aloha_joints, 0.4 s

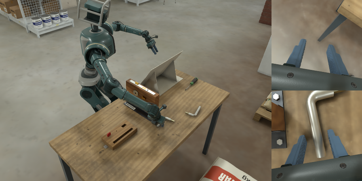R joints 66 69 -91 53 -54 60 -85, 479 -540 15, 27 35 -90, 81 -59 1, 44. L joints 49 70 -60 94 -101 47 -4, 541 378 88, 52 -24 -82, -41 -91 0, 43. Torso joints 400. Base. Camera 293 -1632 1131, 2 80 -60, 100 -2 0
[0.862, 1.229, -1.048, 1.638, -1.757, 0.821, -0.076, 0.39, 1.154, 1.207, -1.596, 0.931, -0.936, 1.044, -1.475, 0.40, 0.400, 0.000, 0.000, 0.000]

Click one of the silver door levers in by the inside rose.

[0.868, 1.216, -1.049, 1.630, -1.765, 0.832, -0.073, 0.39, 1.111, 1.141, -1.593, 0.859, -0.917, 1.018, -1.508, 0.40, 0.399, 0.000, 0.000, -0.001]
